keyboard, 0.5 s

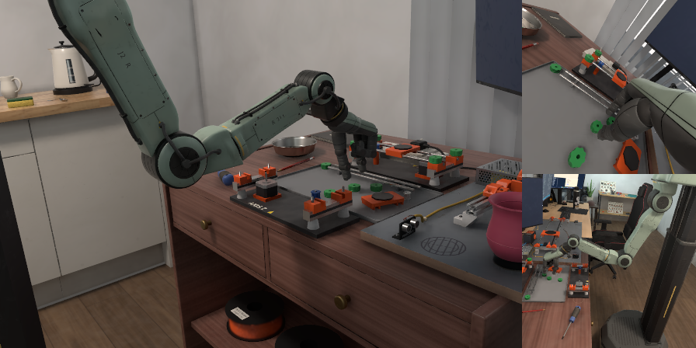R 207 349 1126, 7 100 6, 80 -9 59, 21, tips 19 31 152, 21 88 154, 8 53 81, -13 51 71. Base. Camera 412, -2 30 96, 100 6 0

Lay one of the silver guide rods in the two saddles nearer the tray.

> z60 thumb 1 -13 -3 index 0 8 -3 middle 0 -3 6 ring 0 -1 6
